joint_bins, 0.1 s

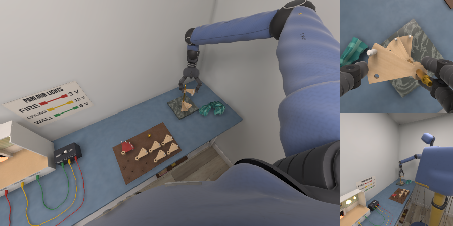R joints 93 39 -117 81 -74 17 66, 793 -345 220, -23 5 -97, 42 91 -5, 77, tips 0 -53 176, 15 47 178, -15 46 178. Torso joints 928. Base. Head -14 54. Camera 129 -26 934, 56 -14 -82, -25 -97 0

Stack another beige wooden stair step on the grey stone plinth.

123 124 127 115 126 138 119 104 128 128 128 128 128 128 128 128 128 128 128 128 128 128 128
